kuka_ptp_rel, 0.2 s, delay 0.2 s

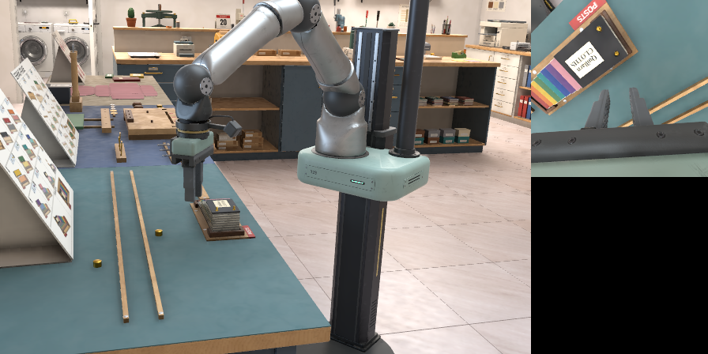R joints -8 47 -10 73 9 61 65, 672 18 87, -1 0 -100, 93 36 -1, 26. Torso joints 530. Camera 1545 837 471, -78 -57 -28, -60 80 4

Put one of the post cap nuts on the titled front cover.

PTP_REL {A1 3.07, A2 2.57, A3 3.79, A4 -4.99, A5 -3.31, A6 2.20, A7 -16.97}
